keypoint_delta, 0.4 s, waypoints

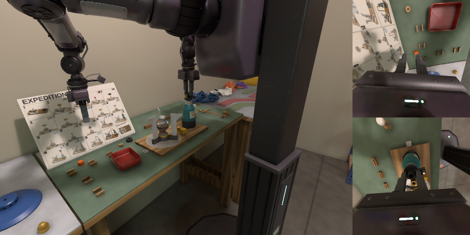R 58 230 940, 0 100 0, 69 0 -73, 24. L -372 253 673, 0 100 0, 52 0 -85, 22. Base. Camera 434, -1 36 93, 100 4 0

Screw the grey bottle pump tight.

R500496500497500503503500497 L500500500 B500500499
